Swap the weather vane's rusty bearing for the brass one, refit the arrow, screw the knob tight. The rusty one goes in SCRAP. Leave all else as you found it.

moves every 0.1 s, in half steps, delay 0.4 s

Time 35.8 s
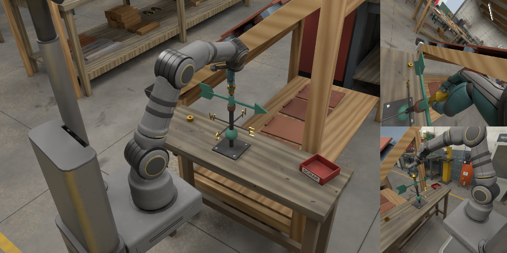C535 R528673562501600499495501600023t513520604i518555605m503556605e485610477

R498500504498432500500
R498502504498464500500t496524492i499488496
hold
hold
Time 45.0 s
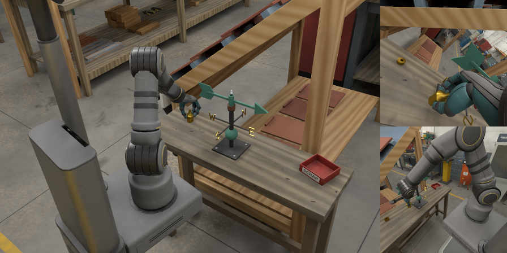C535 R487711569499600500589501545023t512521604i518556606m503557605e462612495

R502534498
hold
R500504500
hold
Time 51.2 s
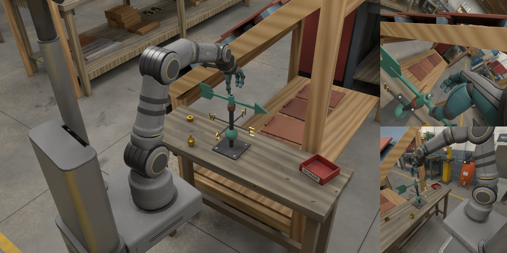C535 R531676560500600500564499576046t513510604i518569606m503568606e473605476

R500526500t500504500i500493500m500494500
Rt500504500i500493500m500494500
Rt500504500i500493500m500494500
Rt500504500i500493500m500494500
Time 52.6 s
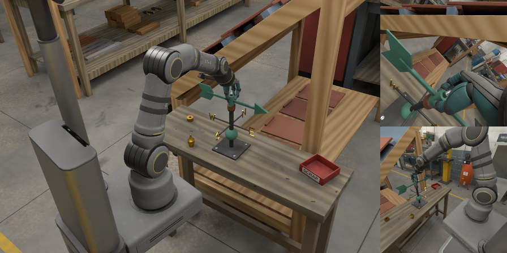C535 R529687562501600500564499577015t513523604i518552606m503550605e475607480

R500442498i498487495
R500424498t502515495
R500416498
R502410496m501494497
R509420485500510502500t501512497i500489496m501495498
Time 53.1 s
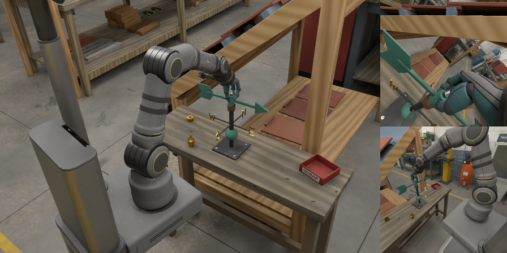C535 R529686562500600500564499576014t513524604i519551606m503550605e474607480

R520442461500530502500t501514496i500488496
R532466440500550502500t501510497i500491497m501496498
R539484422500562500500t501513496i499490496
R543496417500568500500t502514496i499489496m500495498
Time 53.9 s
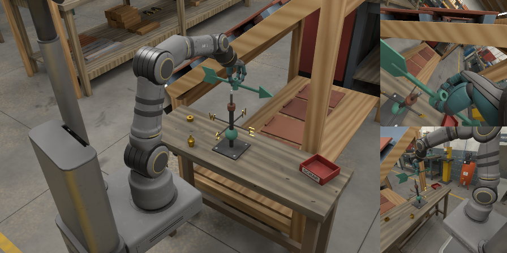C535 R533666553500600500580500560014t513523604i519550606m504550605e469603473

R545504413500572500500
R545506413500572500500
R545508413500572500500
R545520413498572500500
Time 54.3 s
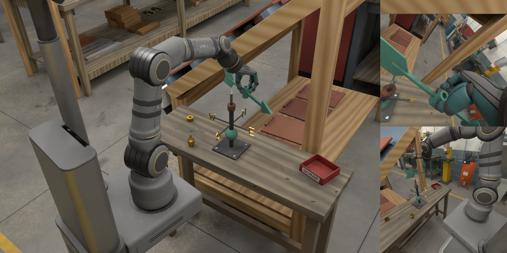C535 R540667539500600500597500522014t513524604i519550606m503550605e467602470

R545534413498572500500
R541562420498568500500
R534594432500558500500
R525624451500540500500
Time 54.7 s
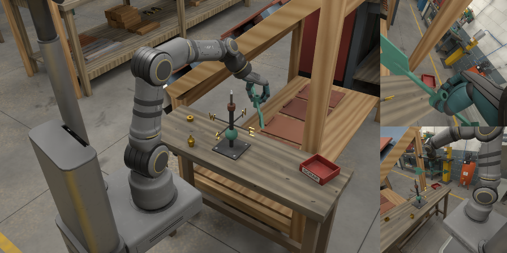C535 R548668524500600501598501481014t513524604i518550606m503550605e469603471

R516642471500522498500
R507650486
R500652496
R498648498500502500500e549550555
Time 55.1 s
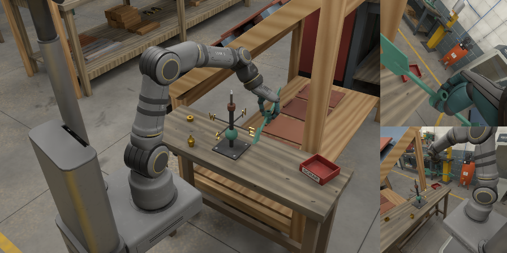C535 R555677511499600500583501444014t513524604i518550606m503550605e474605476

R498642498
R500628500
R500610500
R500586500
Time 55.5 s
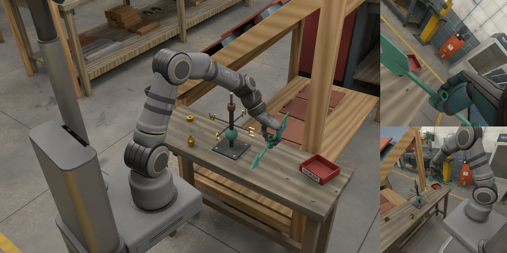C535 R557702507500600500577500436014t513524604i518550606m503550605e481611485

R500562498
R500538498
hold
hold
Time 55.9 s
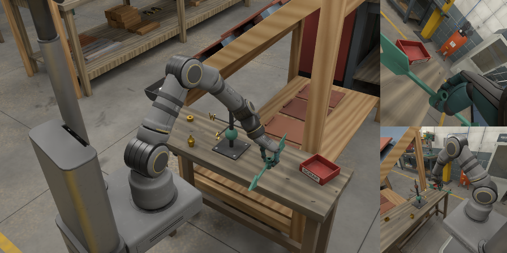C535 R557725507500600500576500435014t513524604i518550606m503550605e489621494

hold
R500498500
hold
hold
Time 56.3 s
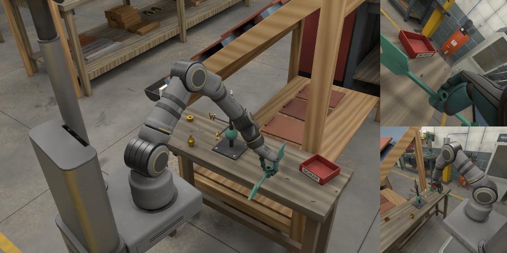C535 R557733507500600500576500435014t513524604i518550606m503550605e491626498

hold
R500510498506500496500
R498524494511500491500
R498534494513500489500
R498534494511500489500
R500528496
R500524496t502512497i499491497m501496498
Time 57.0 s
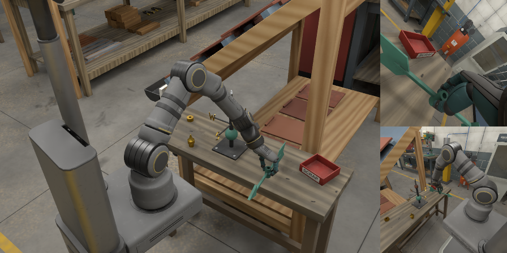C535 R557734507501600501576500435014t513524604i518550606m503550605e491626498

R500516498t501504499i500497499m500499499
Rt500499500i500501500m500501500
Rt500499500i500501500m500501500
Rt500499500i500502500m500502500
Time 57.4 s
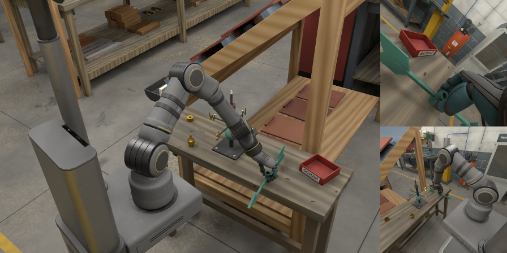C535 R557739507506600507576500436014t513524604i518550606m503550605e489630502

Rt500498500i500502500m500503500
Rt500495500i500507500m500507500
Rt500489500i500513499m500513500
Rt500488500i500514499m500514500
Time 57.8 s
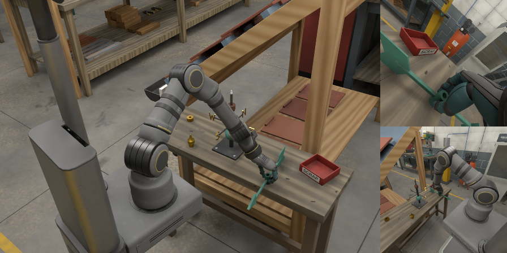C535 R557742506507599507577499436017t513522604i518552606m503551605e489631504

Rt500493500
hold
hold
hold
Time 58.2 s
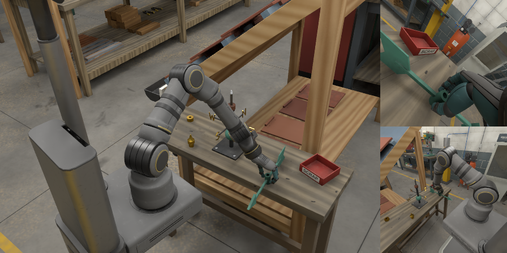C535 R557742506507599507576499436029t513517604i518559606m503558605e489631504

hold
R500498500502502500500
hold
R500496498500500500500
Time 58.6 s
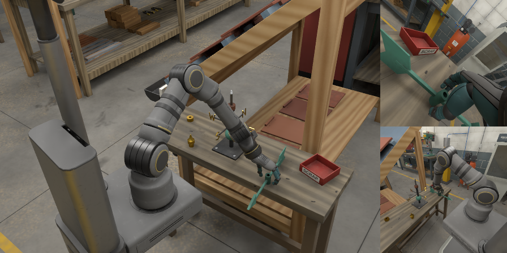C535 R557742506507599507576499436046t513510604i518569605m503568605e489631504

R500478498
R498454496t500498500i500502500m501502500
R494426498
R490408501m500502500
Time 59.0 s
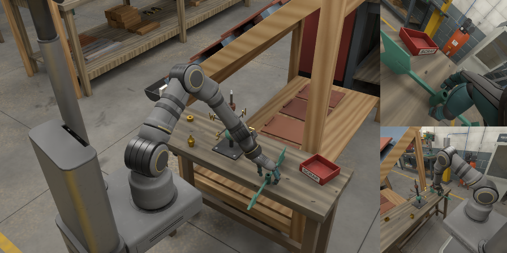C535 R557742506507599508576500435046t513510604i518569605m503568605e489631504

R481390517
R474378534e460428437
R465368550
R462364560500500500500
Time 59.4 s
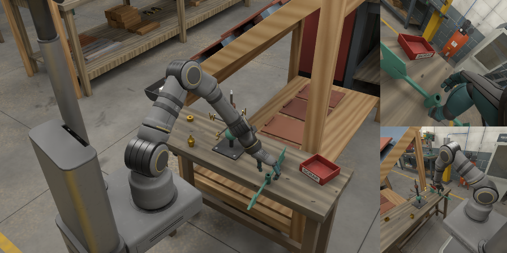C535 R556734506507599508576499435049t513508604i518570605m504570605e487626501

R460362566
R460362568
R458366572502498500500
R453374575504494498500
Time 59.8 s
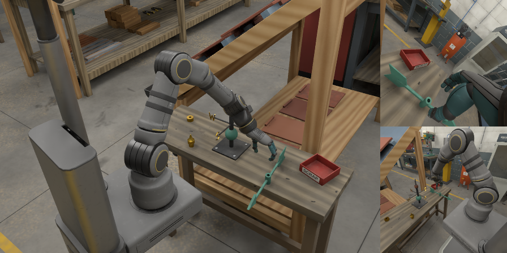C535 R551713512508599508576499435050t513508604i518571605m503570605e481614491

R442396591514486493500
R434422602523478487500
R427454612531470482500
R427484610535466478500
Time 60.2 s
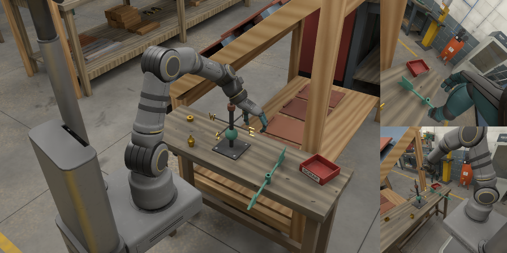C535 R544690523508599508577499436050t513508604i518571605m503570605e473608483

R438512594533470480500
R454534571525476486500
R471542542516486493500
R487540521508492497500
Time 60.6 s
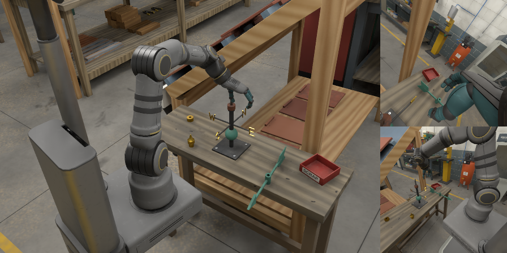C535 R533677541514596523585501447050t513508604i518571605m503570605e467605479

R496528506
hold
R502504498
hold
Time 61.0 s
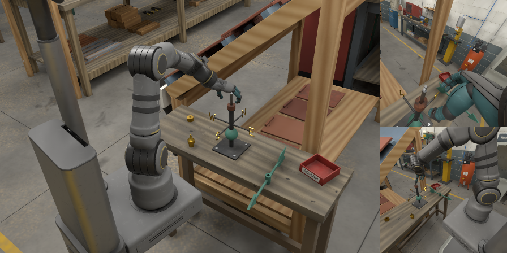C535 R525682553517591538591500458050t513508604i518571605m503570605e465605480

hold
R507514512
R512528525t500503500i500497500m500498500
R518544535t500506500i500496500
R518548537t500503500i500497500
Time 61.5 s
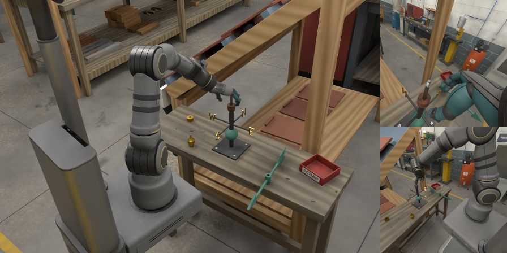C535 R525685554517591539591500459050t513508604i518571605m503570605e465605481

R514544529t500505500i500495500m500495500
R511536521t499504500i500495500
R505522510i500495500m500495500
Rt500504500i500496500m500495500
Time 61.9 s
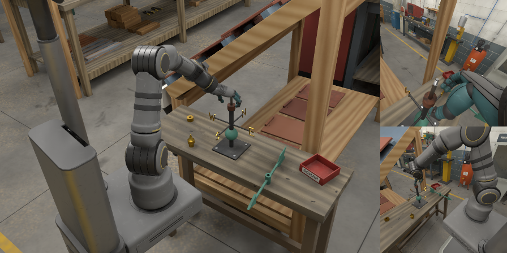C535 R526689557517591539591500459046t513510604i518568605m503569605e466607486

Rt500504500i500496500m500495500
Rt500504500i500496500m500495500
Rt500504500i500496500m500495500
Rt500504500i500501500m500495500
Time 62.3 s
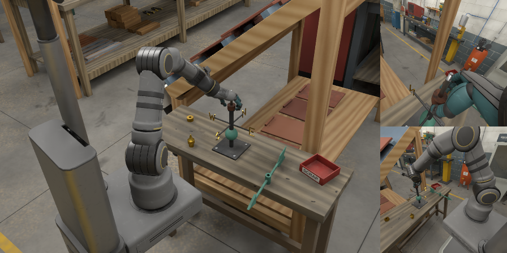C535 R528695561517591539591500459035t512515604i518562605m503564605e468611492

Rt500499500i500501500m500499500
Rt500505499i500496499m500498499
Rt501511497i499492498m500496498
Rt501508498i500494499m500497499
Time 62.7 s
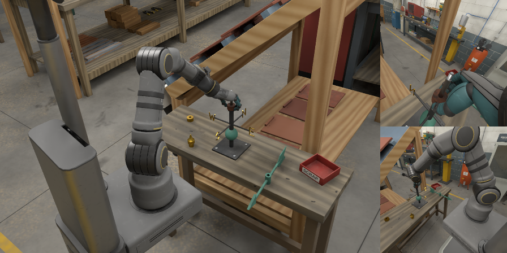C535 R528695561517591539591500459027t513519605i518559605m503558606e468611492

Rt501509498i500494499m500496499
Rt501509498
R502486500t501510498i499493499
R502466500m501496499
R502442500
R500422498
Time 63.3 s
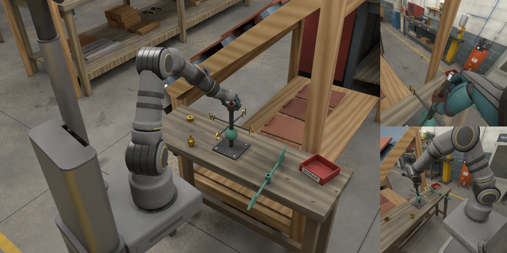C535 R528696561517591539591500459025t513521604i518558605m503558605e468611492

R500412498
R502408498
R517416491500502500500t501511498i500492498
R542432477500506500500
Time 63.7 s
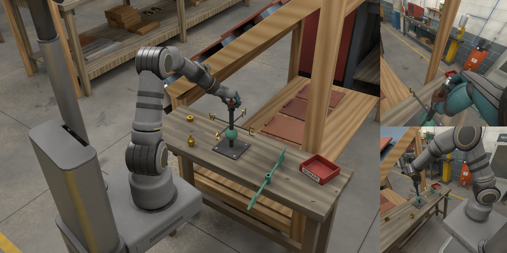C535 R528693561517591539591500459024t513521604i518558605m503558605e467610490

R575456459500512500500t501512497m500495498
R606484440502518500500t501514496i500492498
R625502430502520498500t501516495i499491497
R633512424502522498500i499490497
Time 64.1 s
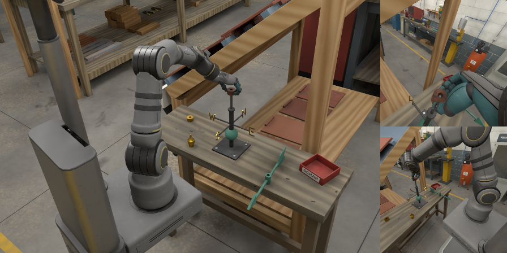C535 R529677561517591539591500459024t513521604i518558605m504558605e466607484

R635514422502522498500t501515496
R635518422502522498500
R633526422502522498500
R631538424502520498500
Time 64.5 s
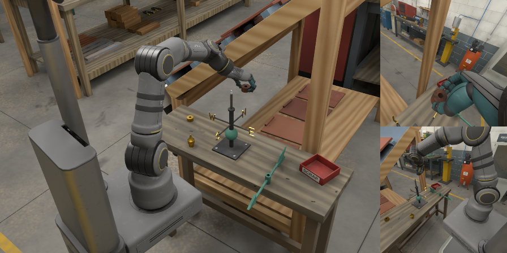C535 R544672553521590538587500451024t513521604i518558605m503557605e470607483

R623556427502518498500
R614576435502514498500
R600598442500510498500
R585616451
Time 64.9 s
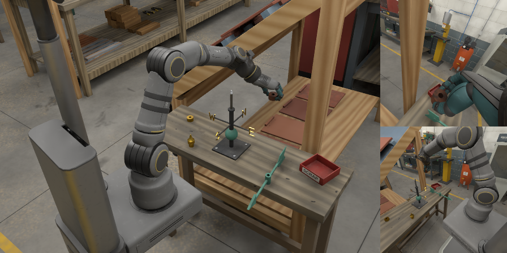C535 R566675540526590535580500440024t512521604i518558605m503557605e478610486

R573628456
R566636462e565582518
R560636466e563588514
R556632467502500498500
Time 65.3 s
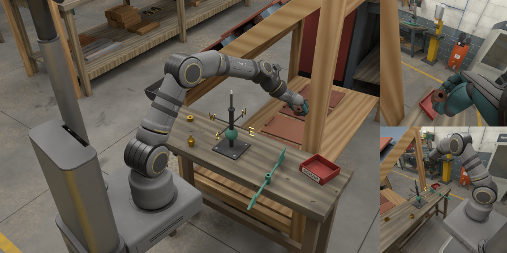C535 R586687529530589534574500433024t512521604i518558605m503557605e489618490

R550618471
R542602475
R531580482
R523558487500500500500
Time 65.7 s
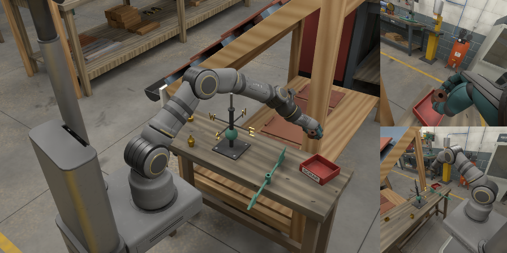C535 R599709522530589533574500433024t512521604i518558605m503557605e500632493

R515536491
hold
R502506498
hold
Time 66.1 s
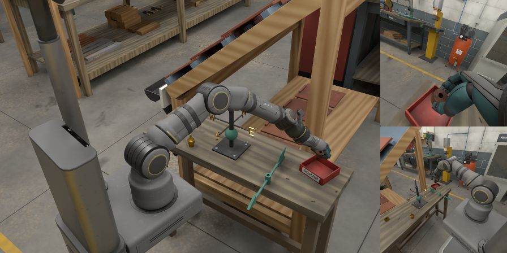C535 R606727518531589533574500432024t512521604i518558605m503557605e508646494

hold
hold
hold
hold
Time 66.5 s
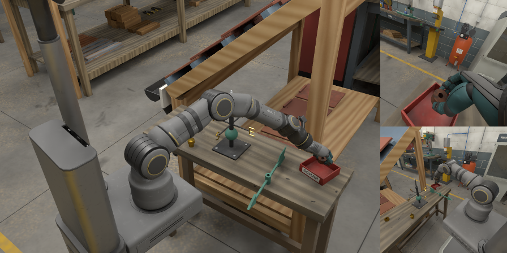C535 R608732517531589533574500432024t512521604i518558605m503557605e510650494

R498498502
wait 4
R503514508
R507532514
R509550515
